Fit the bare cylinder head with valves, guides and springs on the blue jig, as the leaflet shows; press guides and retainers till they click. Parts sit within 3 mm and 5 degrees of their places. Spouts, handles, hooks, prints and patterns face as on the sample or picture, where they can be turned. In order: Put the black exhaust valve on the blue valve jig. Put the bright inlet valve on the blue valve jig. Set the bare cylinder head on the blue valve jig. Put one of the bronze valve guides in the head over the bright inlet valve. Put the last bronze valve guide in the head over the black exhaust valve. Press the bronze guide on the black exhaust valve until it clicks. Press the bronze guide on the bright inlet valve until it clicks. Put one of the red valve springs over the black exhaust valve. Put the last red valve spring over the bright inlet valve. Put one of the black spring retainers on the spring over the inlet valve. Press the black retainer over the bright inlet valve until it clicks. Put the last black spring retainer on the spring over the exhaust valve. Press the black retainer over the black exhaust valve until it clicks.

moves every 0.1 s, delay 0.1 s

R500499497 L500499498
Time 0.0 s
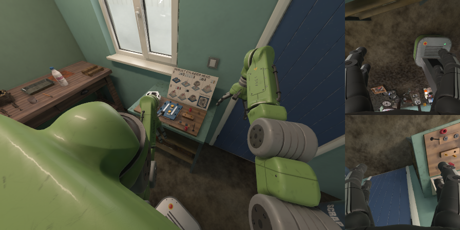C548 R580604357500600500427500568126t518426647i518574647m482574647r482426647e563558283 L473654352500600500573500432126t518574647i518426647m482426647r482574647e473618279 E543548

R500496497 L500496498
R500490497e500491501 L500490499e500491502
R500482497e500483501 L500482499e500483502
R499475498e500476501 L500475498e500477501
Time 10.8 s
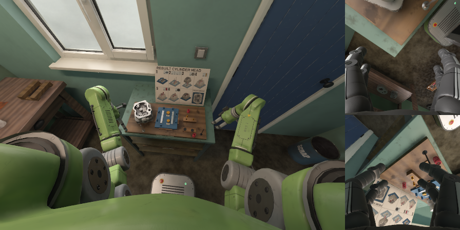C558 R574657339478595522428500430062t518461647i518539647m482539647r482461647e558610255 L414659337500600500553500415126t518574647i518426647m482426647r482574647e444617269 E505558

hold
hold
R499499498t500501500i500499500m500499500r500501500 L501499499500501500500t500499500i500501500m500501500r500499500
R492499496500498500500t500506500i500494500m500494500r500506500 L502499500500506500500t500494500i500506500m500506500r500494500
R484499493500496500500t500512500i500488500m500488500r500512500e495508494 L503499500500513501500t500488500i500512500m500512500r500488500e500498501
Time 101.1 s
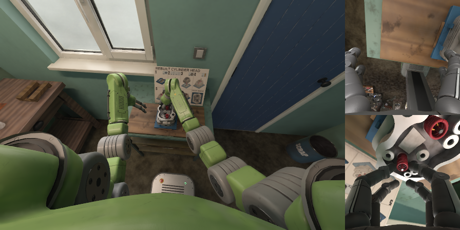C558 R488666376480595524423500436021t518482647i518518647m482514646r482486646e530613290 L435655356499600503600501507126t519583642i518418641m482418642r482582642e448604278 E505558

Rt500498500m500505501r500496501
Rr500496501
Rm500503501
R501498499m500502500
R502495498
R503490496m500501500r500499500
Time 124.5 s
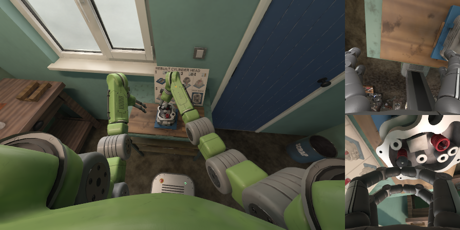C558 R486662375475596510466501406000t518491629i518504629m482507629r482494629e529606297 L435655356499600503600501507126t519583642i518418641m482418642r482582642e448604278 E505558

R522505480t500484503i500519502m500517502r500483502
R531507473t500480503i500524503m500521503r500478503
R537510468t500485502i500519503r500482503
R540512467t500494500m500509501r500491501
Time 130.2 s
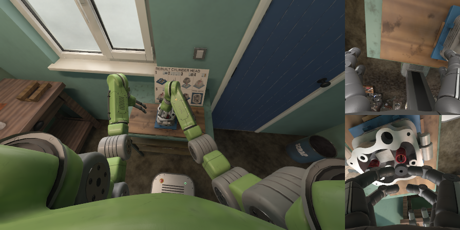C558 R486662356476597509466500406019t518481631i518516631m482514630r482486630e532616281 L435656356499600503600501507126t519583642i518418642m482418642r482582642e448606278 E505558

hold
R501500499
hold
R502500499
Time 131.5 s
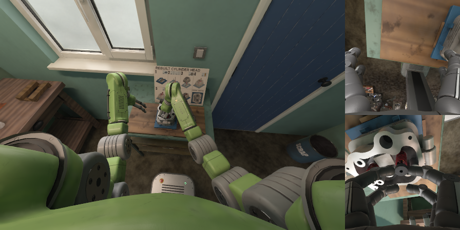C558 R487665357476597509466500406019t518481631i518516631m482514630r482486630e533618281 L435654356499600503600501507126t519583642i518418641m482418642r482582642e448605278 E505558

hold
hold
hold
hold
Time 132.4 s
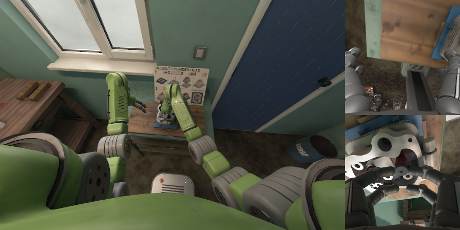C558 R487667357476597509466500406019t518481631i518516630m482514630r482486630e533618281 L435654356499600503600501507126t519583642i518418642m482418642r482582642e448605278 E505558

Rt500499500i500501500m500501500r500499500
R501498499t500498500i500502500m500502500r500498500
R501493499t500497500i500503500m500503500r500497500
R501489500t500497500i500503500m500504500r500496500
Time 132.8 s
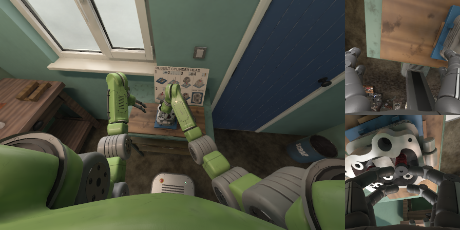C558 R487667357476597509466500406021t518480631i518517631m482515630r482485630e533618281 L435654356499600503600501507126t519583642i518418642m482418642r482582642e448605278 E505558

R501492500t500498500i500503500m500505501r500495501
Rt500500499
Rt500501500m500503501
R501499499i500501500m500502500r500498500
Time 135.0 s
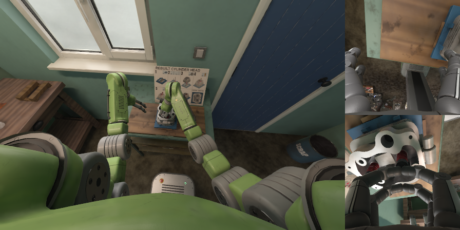C558 R487664357476597509466500406000t518493630i518505631m482506632r482494632e533617282 L435654356499600503600501507126t519583642i518418642m482418642r482582642e448605278 E505558

R501512498t500505497i500491495m500490493r500510493
R502516498t500513492i500480487m500479484r500521484
R502518498t500519487i500472478m500470473r500529473
R502519499t500519487i500472478m500470472r500530472
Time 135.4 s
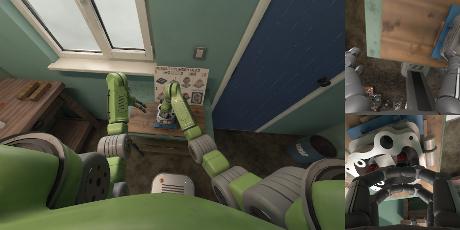C558 R487666358476597510466501406000t518494628i518504628m482506631r482495631e532618283 L435654356499600504600501507126t519583642i518418642m482418642r482582642e448605280 E505558

R502519499t500518488m500470473
R502520498r500529474
hold
hold
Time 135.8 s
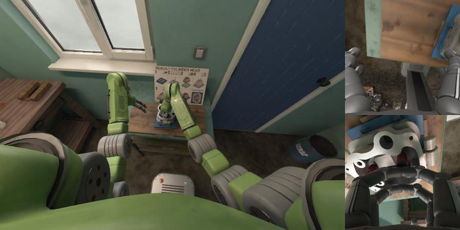C558 R486666359477597510466501406000t518494627i518505627m482505630r482495630e532618284 L435654357499600504600501507126t519583642i518418641m482418642r482582642e448605281 E505558

R502518498
R502512498
R502504498
R502497499
R502491499
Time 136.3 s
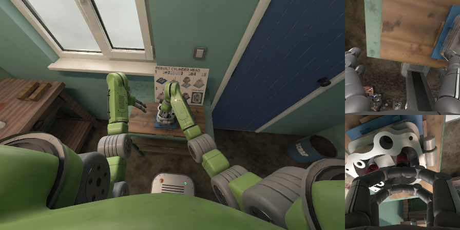C558 R487665358477597509466500406000t518495628i518505628m482505630r482495630e532617283 L435654356499600503600501507126t519583642i518418642m482418642r482582642e448605280 E505558

R501488498t500518486i500471476
R501488496
hold
Ri500472475
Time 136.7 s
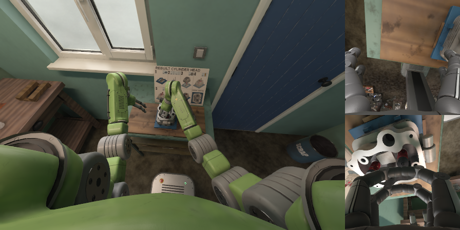C558 R487662357476597509466500406000t518494629i518504630m482505630r482495630e532617281 L435654356499600503600501507126t519583642i518418641m482418642r482582642e448605278 E505558

hold
Rt501515488i500476480m500475479r500525479
Rt501511491i500481485m500480484r500520484
R501499499t500507494i500487490m500486489r500514489
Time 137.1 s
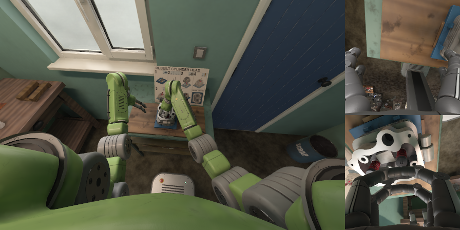C558 R487661357476597509466500406000t518494629i518504630m482505630r482495630e533616282 L435654356499600503600501507126t519583642i518418642m482418642r482582642e448605279 E505558

R501493498t500503497i500491494m500490493r500510493
R502484497t500489508i500510507m500508506r500492506
R512481492t500469515i500532514m500529512r500472512
R529483484t500463514i500542515m500538513r500462513
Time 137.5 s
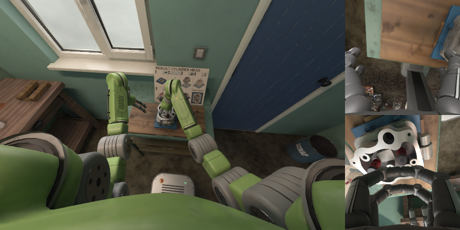C558 R487658357476597509466500406000t519491631i518504630m482506631r482494631e533616282 L435654356499600503600501507126t519583642i518418641m482418642r482582642e448605278 E505558

R541487478t500472508i500535510m500535510r500465510
R546491475t500488502i500519503m500520504r500480504
R548493474i500506500r500493501
R548493473t500501499i500501500m500501500
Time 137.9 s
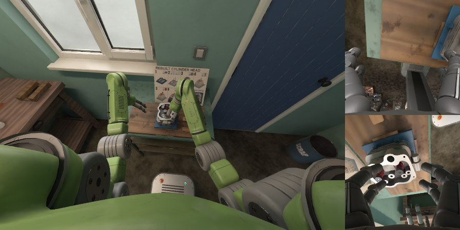C558 R502652349475596510466501406072t519456645i518544645m482543645r482456645e540618273 L435654356499600503600501507126t519583642i518418641m482418642r482582642e448605278 E505558

R546493474t500500499
R544493476i500499500r500501500
R536494480
R525496486t500500501m500499500
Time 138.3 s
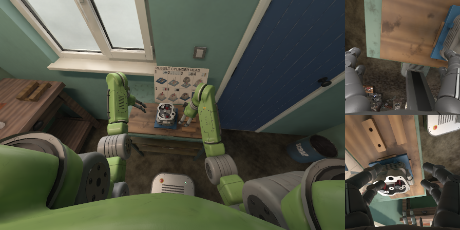C558 R522649338475596510466501406072t519456645i518545645m482545645r482455645e548619261 L435654356499600503600501507126t519583642i518418641m482418642r482582642e448605279 E505558

R516498492i500499500
R507500496i500499500m500498500r500501500
Rt500501500
Ri500499500
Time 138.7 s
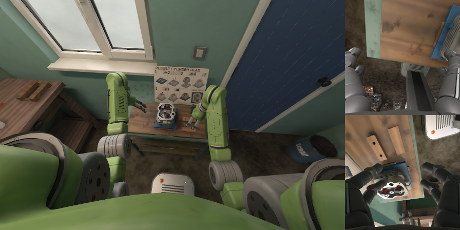C558 R530648334475596509466500406072t519456645i518544645m482544645r482456645e550618258 L435654356499600503600501507126t519583642i518418642m482418642r482582642e448605279 E505558

hold
hold
hold
hold
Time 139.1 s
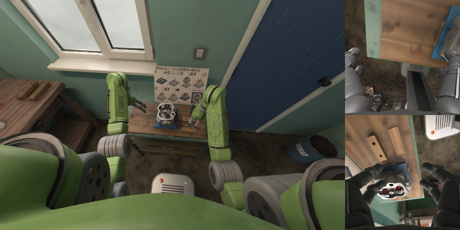C558 R530648334476597509466500406070t519457645i518543645m482543645r482456645e550618258 L435654356499600503600501507126t519583642i518418641m482418642r482582642e448605279 E505558

hold
hold
hold
hold
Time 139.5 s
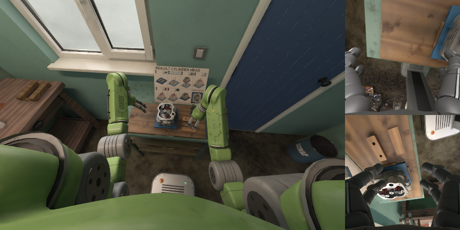C558 R530648334476597509466500406070t519457645i518543645m482543645r482456645e550618258 L435654356499600503600501507126t519583642i518418642m482418642r482582642e448605279 E505558

hold
hold
hold
hold
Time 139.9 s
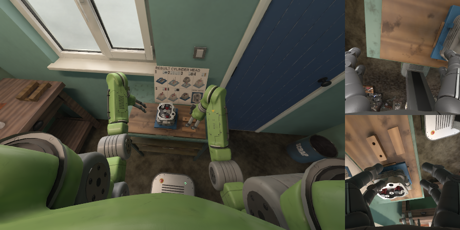C558 R530648334476597509466500406070t519457645i518543645m482543645r482456645e550618258 L435654356499600503600501507126t519583642i518418642m482418642r482582642e448605279 E505558

done
